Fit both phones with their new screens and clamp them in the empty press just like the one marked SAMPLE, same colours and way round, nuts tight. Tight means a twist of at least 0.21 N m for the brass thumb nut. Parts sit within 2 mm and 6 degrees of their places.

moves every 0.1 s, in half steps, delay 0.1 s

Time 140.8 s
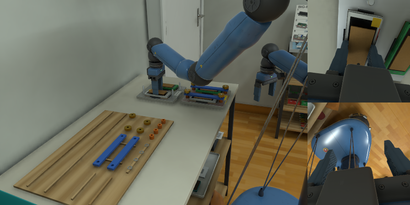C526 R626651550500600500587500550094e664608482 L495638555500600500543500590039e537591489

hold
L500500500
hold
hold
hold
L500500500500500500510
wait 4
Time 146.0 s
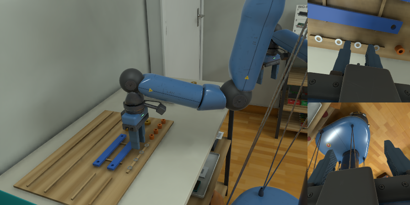C526 R626629550500600500587500550094e664585482 L477635439500600500540500592031e555591437

hold
L500500500
hold
hold
B502493500
B506482500
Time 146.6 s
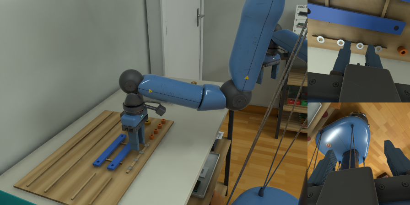C526 R626629550500600500587500550094e664585482 L477635438500600500540500592031e555591437

R501500504 B512469500
B516458499
B519449499
B521445499
B522444500
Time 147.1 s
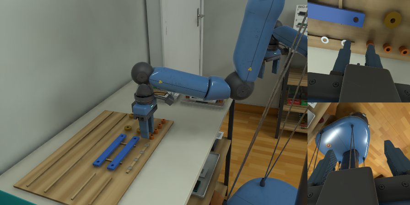C526 R636628571500600500587500550094e672585499 L486635459500600500540500592031e563591455

B521446500
B519450499
B516457499
B512467500
B508479500
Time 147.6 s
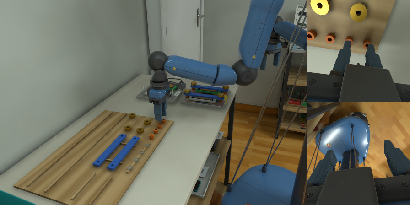C526 R648629598500600499587500550094e685585527 L498635487500600499540501592031e576591483

B503491500
hold
hold
hold
hold
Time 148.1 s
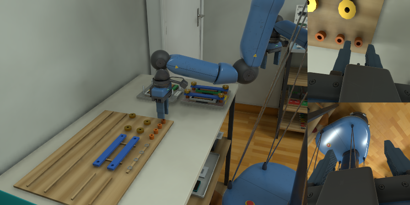C526 R649628600500600500587500550094e687585533 L500635489500600500540500592031e578591488

hold
hold
hold
hold
hold
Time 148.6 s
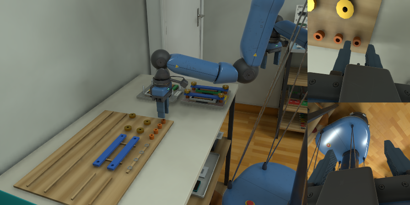C526 R650629601500600500587500550094e687585533 L500635490500600500540500592031e578591489

L499504498
L499512498
L499524498500498500500
L499530496
L500526496
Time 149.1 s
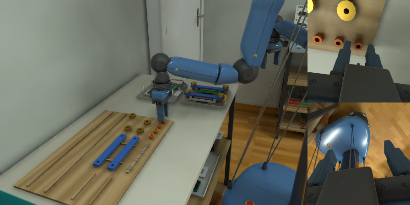C526 R650629601500600500587500550094e687585533 L500639489500600500540500592031e579591488

L499516498
L500508500
hold
hold
L500498500500500500480
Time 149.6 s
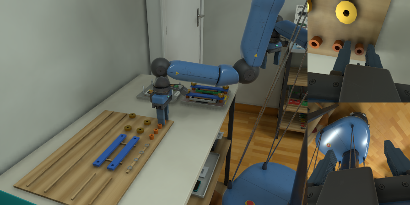C526 R650628601500600500587500550094e687585533 L500642489500600500539500592031e579591488

hold
hold
hold
hold
hold
hold
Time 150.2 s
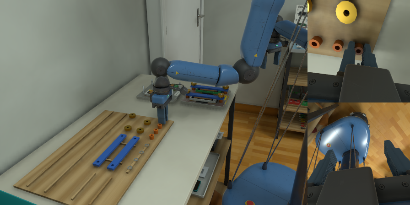C526 R650628601500600500587500550094e687585533 L500642489500600500539500592017e579591488

L500500500500500500493
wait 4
L499500503
hold
hold
hold
L500482500
L501460502
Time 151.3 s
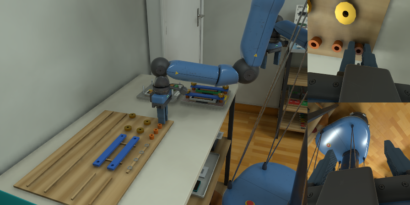C526 R650628601500600500587500550094e687585533 L500642489500600500540500592017e579591488

L499432513501500502500
L497416529
L494436559501502502500
L487468590501502502500
L484490614
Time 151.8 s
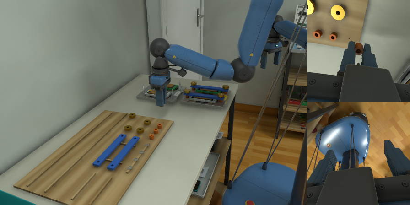C526 R650628601500600500587500550094e687585533 L498625499498600500540501592017e576591490

L482498626501502497500
L483500630
L484500632501502497500
L484500632
L482500630
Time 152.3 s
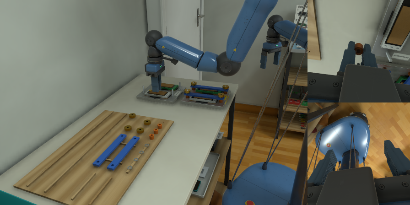C526 R650628601500600500587500550094e687585533 L494625534500600499542500591017e565587500

L482500632
L482500632502502499500
L482498630
L482498626503502501500
L484500610
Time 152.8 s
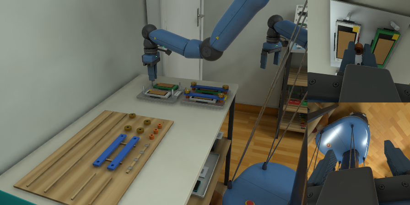C526 R650628601500600500587500550094e687585533 L489625570501600499542500591017e553577519

L488500587
L492498555
L495498526
L497500508
hold
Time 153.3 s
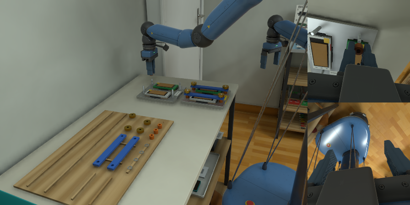C526 R650628601500600500587500550094e687585533 L487625587500600500543500590017e546566532

hold
hold
hold
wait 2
L503512501
L504524500500502500500
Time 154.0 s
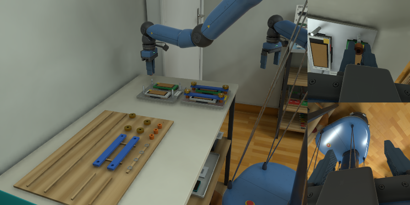C526 R650628601500600500587500550094e687585533 L487625587500600500543500590017e546566532

L503524501
L501518502
L501514502
L502512499
L500518500
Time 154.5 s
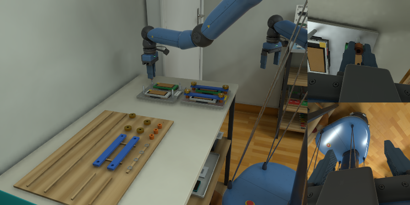C526 R650628601500600500587500550094e687585533 L488630587500600500544500590017e546566532

L500528500
L500534500
L500536500
L500528500
L500516500
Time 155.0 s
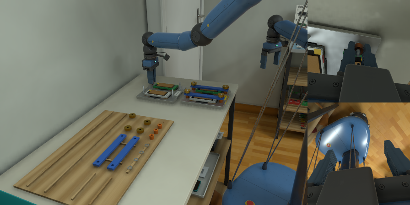C526 R650628601500600500587500550094e687585533 L488638587500600500544500590017e545564533

L500506500
hold
hold
L500500500500500500510
hold
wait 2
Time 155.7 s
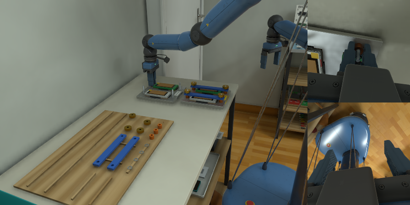C526 R650628601500600500587500550094e687585533 L488640587500600500544500590017e545564533

hold
hold
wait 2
L500482500
L499460498500500500504
L501440491
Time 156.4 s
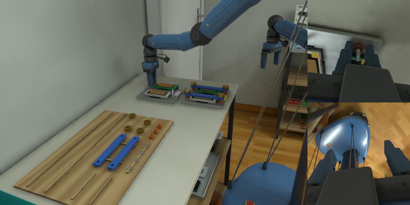C526 R650628601500600500587500550094e687585533 L488639587500600500544500590027e545564533

L503432480
L502454452
L502484419499498498500
L504500388
L505500369
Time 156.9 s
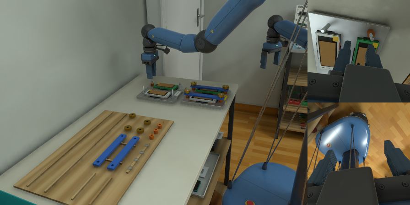C526 R650629601500600500587500550094e687585533 L488626577500600501543499590031e549572525

L506500360498498501500
L506502360
L506504360
L505504358
L505510358497498499500
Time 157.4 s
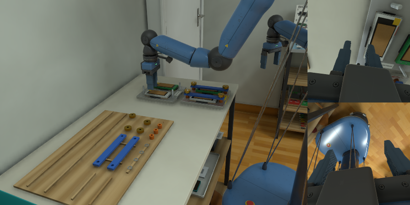C526 R650628601500600500587500550094e687585533 L489626539500600501542499591031e560584505

L505516358
L505520358500498500500
L505522358
L504522360
L505522364497498499500
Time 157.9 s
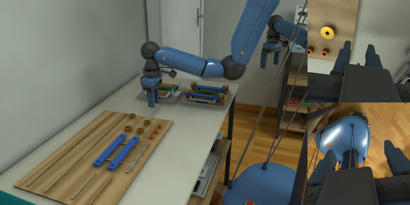C526 R650628601500600500587500550094e687585533 L491630501500600501541499591031e568589491

L503520380
L502518402
L501510437
L501506470
L500502489
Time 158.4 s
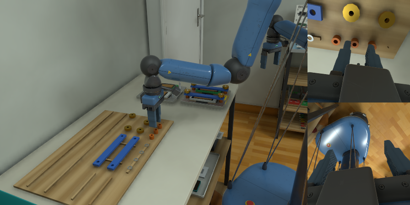C526 R650628601500600500587500550094e687585533 L492635472501600501540499592031e569589484

hold
hold
hold
L500504500
L500512500
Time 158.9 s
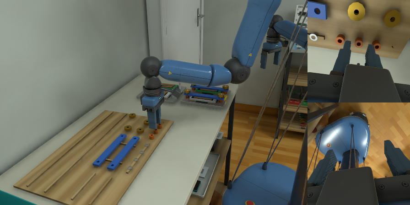C526 R650628601500600500587500550094e687585533 L492635471500600500540500592031e569589484

L501524502
L501530502
L500524500
L502516499
hold
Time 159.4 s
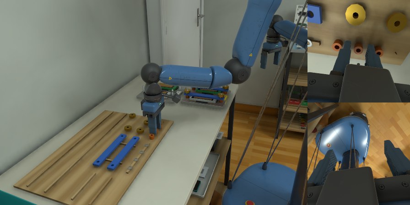C526 R650628601500600500587500550094e687585533 L492642471501600500540500592031e570589484

hold
L500500500498500501480
hold
hold
hold
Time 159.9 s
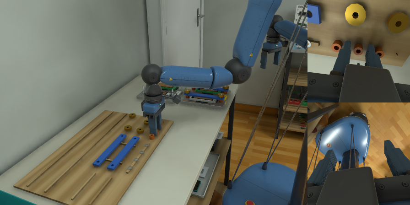C526 R650628601500600500587500550094e687585533 L492642471500600499540500592030e570589484

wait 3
L500498500500500500493
hold
hold
L500500500
L500498500
L500482500
L501462502
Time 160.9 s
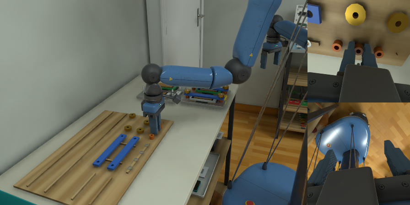C526 R650628601500600500587500550094e687585533 L492642471500600499540500592017e570589484

L505434513
L510416530
L518436562501500504500
L529468592502500506500
L538490614501502504500
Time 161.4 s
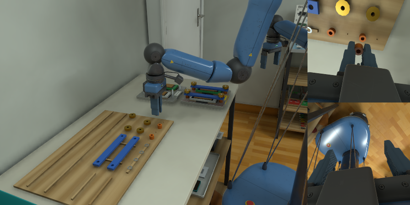C526 R650628601500600500587500550094e687585533 L495625481498600500540501592017e571590486

L541498628
L543502634503502501500
L543502634
L543502634504502500500
L541500634504502499500
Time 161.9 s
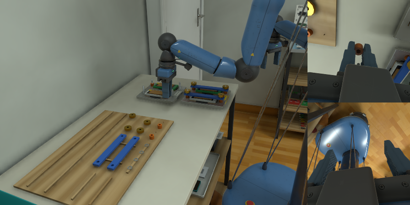C526 R650628601500600500587500550094e687585533 L506625516496600500541502591017e580592492

L543502634503502497500
L541502634502502495500
L541504634500502496500
L540502631499500496500
L537502612499500496500
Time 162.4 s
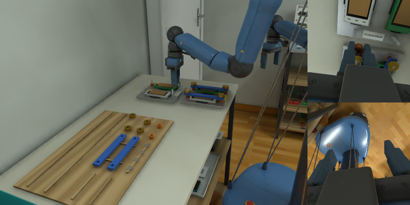C526 R650628601500600500587500550094e687585533 L518625552498600500543501590017e578590501

L530502591
L518500560
L508500529
L504500509
L501500502502502499500
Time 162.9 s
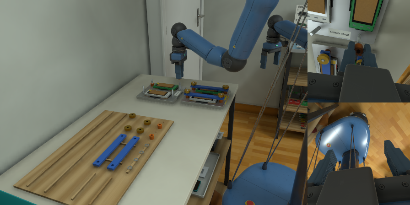C526 R650628601500600500587500550094e687585533 L524626569500600499543501590017e574588511

hold
L500500500500500500500
L500500500
hold
hold
L499508498
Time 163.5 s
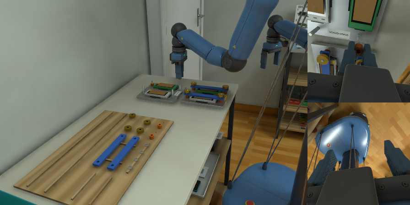C526 R650628601500600500587500550094e687585533 L524626569500600500543500590017e574588511

L499518498
L500520500
L500516500
L500512500
L500512500
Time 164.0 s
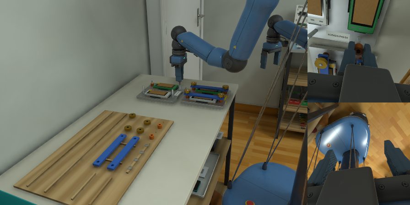C526 R650628601500600500587500550094e687585533 L524629569500600500543500590017e575588510

L500518500
L500528500
L500534500
L500534500
L500528500
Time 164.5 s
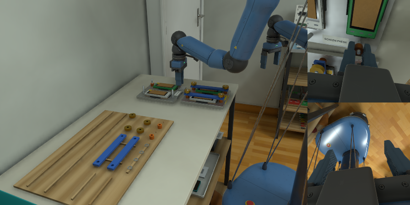C526 R650628601500600500587500550094e687585533 L524636569500600500543500590017e575588510

L500518500
hold
hold
L500500500
hold
L500500500500500500510
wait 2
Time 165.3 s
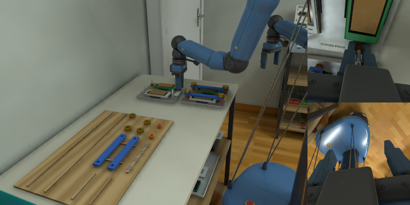C526 R650628601500600500587500550094e687585533 L524640569500600500543500590017e576588509

hold
hold
hold
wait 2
L500482500
L499460498500500500504
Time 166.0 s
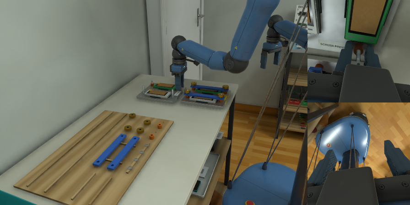C526 R650628601500600500587500550094e687585533 L524640569500600500543500590027e576588509

L497440493
L495434483
L487454458
L480482428
L471498402500498500500
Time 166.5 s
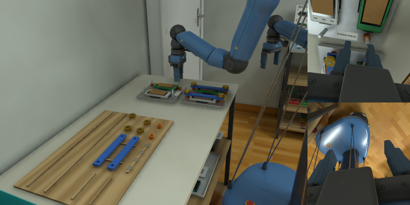C526 R650629601500600500587500550094e687585533 L521626563500600500543500590031e575588508

L464502385
L463502377500498500500
L462502375499498503500
L462504375498498501500
L462508375497498499500
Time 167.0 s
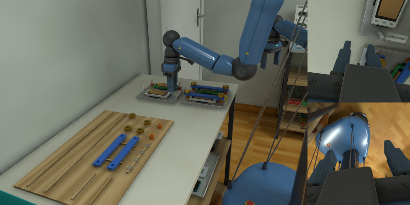C526 R650628601500600500587500550094e687585533 L511627531499600501542499591031e580591496

L462516373
L460522374
L461524376497498499500
L462524379
L468522394498498501500
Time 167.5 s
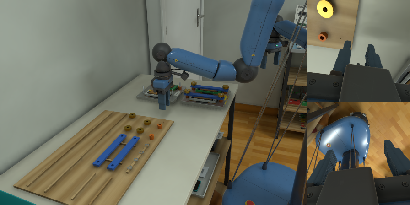C526 R650628601500600500587500550094e687585533 L501632497501600501540499591031e578591490

L474518415
L483512447
L491506473
L496500491
hold
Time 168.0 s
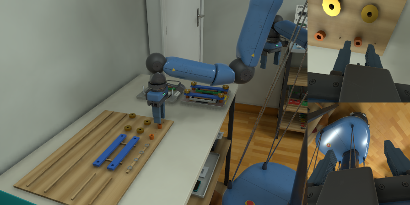C526 R650628601500600500587500550094e687585533 L496635480500600501540499592031e574590487

hold
hold
L500506500
L500514500
L500524500
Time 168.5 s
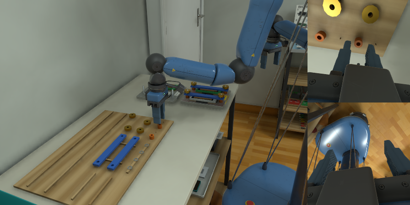C526 R650628601500600500587500550094e687585533 L496636480500600500540500592031e574590487

L499530498
L500526500
L500516500
hold
hold
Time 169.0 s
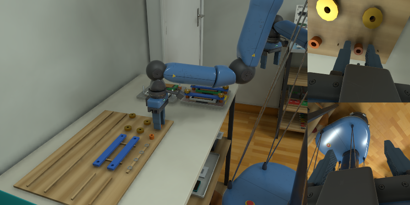C526 R650628601500600500587500550094e687585533 L496642480500600500540500592031e575591487

L500500500500500500480
hold
hold
hold
hold
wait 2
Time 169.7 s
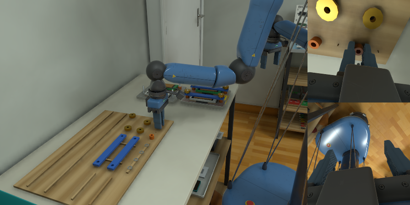C526 R650628601500600500587500550094e687585533 L496642480500600500540500592017e575591487

L502500499500500500493
hold
L500498500
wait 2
L500500500
L500490500
L500474500
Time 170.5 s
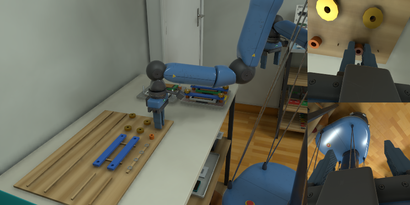C526 R650628601500600500587500550094e687585533 L496642480500600500540500592017e575591487

L499448507
L495422519
L490426545
L484456578500500500500
L475482605500502500500
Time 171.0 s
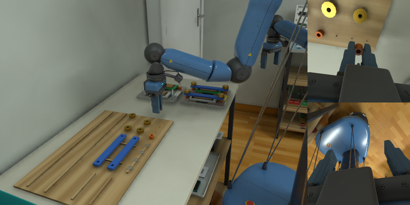C526 R650628601500600500587500550094e687585533 L494626487500600500540500592017e572590488

L470496622
L468500629502502499500
L470500633502502499500
L470500633
L470500633503502501500
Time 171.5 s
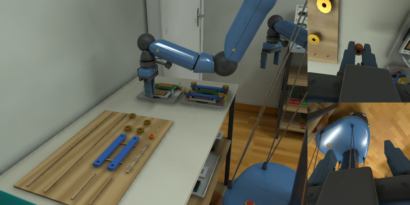C526 R649628601500600500587500550094e687585533 L486625522501600499541500591017e561586497

L469500631
L469502631
L471502622500502500500
L475500603
L482500572
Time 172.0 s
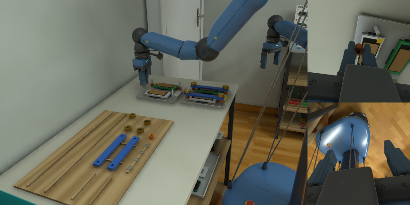C526 R650628601500600500587500550094e687585533 L479626556501600499543501590017e548576514

L490500541
L496500517
hold
hold
hold
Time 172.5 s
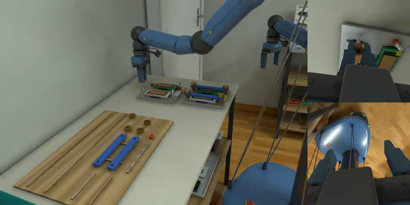C526 R650628601500600500587500550094e687585533 L477626564500600500543500590017e543570521

hold
hold
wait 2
L500508500
L500518500
L500520500
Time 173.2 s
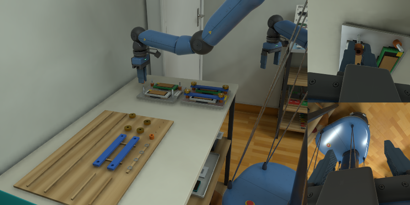C526 R650628601500600500587500550094e687585533 L477627564500600500543500590017e543570521

L500516500
L500512500
L500510500
L500518500
L500528500
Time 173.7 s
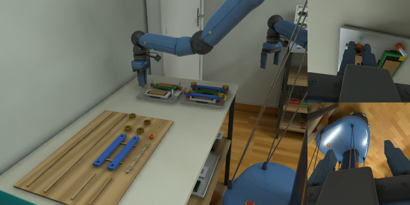C526 R650628601500600500587500550094e687585533 L477631564500600500543500590017e543570521

L500534500
L500536500501502502500
L500528500
L500518500
hold
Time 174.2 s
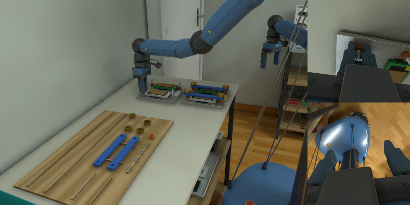C526 R650628601500600500587500550094e687585533 L477640564500600500544500590017e543570521

hold
hold
L500500500500500500510
hold
hold
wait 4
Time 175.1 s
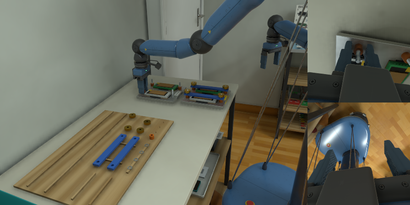C526 R650628601500600500587500550094e687585533 L476640564500600500544500590027e543570521

hold
L502482499
L501460497500500500504
L501440493
L501432482
L504454457
